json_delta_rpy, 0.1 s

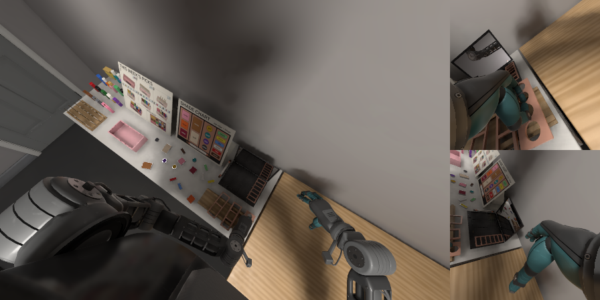R 379 -233 264, 0 1 -100, 70 71 1, 96, tips 15 -12 123, 21 106 124, 4 106 125, -13 107 122. L 197 -93 33, 0 -1 -100, -100 -2 0, 0, tips 18 -37 106, 19 -53 108, 7 -44 68, -10 -41 61. Base. Head 35 69. Camera 206 32 896, 30 21 -93, 57 -82 0

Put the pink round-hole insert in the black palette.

{"left": {"position": {"x": 14.5, "y": 7.4, "z": 4.6}}}
